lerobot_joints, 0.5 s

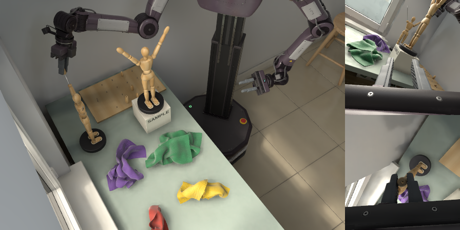R joints 36 13 47 82 -39 -97 -100, 560 -549 1155, 39 -10 -92, -92 -2 -39, 15. L joints -21 38 -65 65 56 66 -108, 193 150 911, 64 -76 12, -72 -54 43, 30. Torso joints 933. Base. Camera 1319 219 2207, -54 -21 -82, -34 94 -2
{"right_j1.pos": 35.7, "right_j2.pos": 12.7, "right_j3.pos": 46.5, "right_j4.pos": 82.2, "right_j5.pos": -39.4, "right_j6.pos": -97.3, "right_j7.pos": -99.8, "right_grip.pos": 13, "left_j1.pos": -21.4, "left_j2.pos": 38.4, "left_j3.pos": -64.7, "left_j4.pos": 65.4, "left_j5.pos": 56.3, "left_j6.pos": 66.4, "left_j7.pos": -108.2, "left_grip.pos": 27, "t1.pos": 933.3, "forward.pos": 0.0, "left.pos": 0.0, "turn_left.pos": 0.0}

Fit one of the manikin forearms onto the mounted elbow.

{"right_j1.pos": 32.2, "right_j2.pos": 12.9, "right_j3.pos": 42.9, "right_j4.pos": 80.2, "right_j5.pos": -38.3, "right_j6.pos": -91.9, "right_j7.pos": -97.0, "right_grip.pos": 8, "left_j1.pos": -21.4, "left_j2.pos": 38.4, "left_j3.pos": -64.7, "left_j4.pos": 65.4, "left_j5.pos": 56.3, "left_j6.pos": 66.4, "left_j7.pos": -108.2, "left_grip.pos": 27, "t1.pos": 933.3, "forward.pos": 0.0, "left.pos": 0.0, "turn_left.pos": 0.0}
